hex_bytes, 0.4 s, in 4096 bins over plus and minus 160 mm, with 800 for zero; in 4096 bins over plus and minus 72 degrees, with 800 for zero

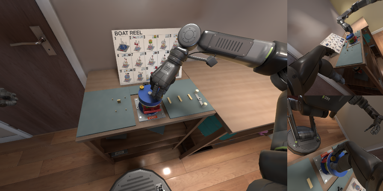R 87 328 291, -3 100 4, -70 1 -72, 26, tips 15 26 124, 23 67 125, 6 67 125, -10 41 66, -22 40 59. L -405 274 146, 39 87 31, -68 50 -53, 96, tips 15 12 123, 21 -106 124, 4 -106 125, -13 -107 122, -28 -104 102. Base. Head -13 40. Camera 460, 3 76 65, 100 -4 0

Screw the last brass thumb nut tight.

7E08087F78037FD33FC8580782A8078017CD8007FF7C67FF8008008008008008007FA806801800800800000800800800800800800800800800800800800800800800800800800800800
